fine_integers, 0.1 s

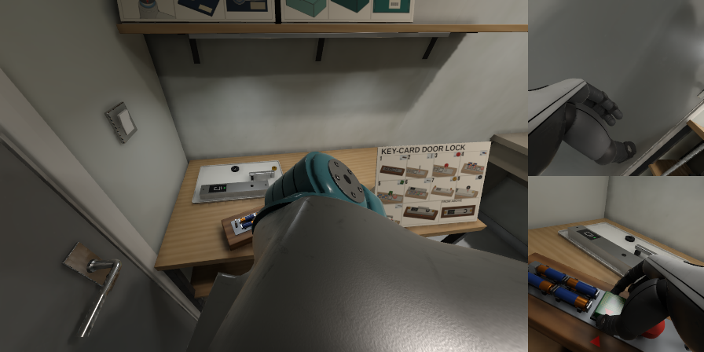R 133 -499 879, 39 30 -87, 65 -76 3, 20, tips 17 23 124, 18 71 125, 6 45 63. L 116 268 789, 34 -92 -17, -94 -35 -1, 38, tips 15 -20 124, 21 -74 125, 4 -74 125. Base. Head -76 40. Camera 80 -79 1395, 19 -74 -65, -97 -25 0
13327,-49867,87898,-27145,-10191,-7281,1993,1735,2302,12387,1787,7084,12505,606,4507,6300,11618,26813,78946,16133,-11306,13586,3836,1545,-2016,12403,2069,-7350,12525,400,-7354,12516,0,0,0,-13209,7066

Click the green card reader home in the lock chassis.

13477,-49717,86091,-27110,-10268,-7113,459,1945,6018,10994,2047,3442,10988,608,4516,6303,11693,26679,79003,16152,-11320,13570,3864,1549,-1948,12422,2066,-7368,12528,394,-7384,12524,5,-14,1,-13203,7066
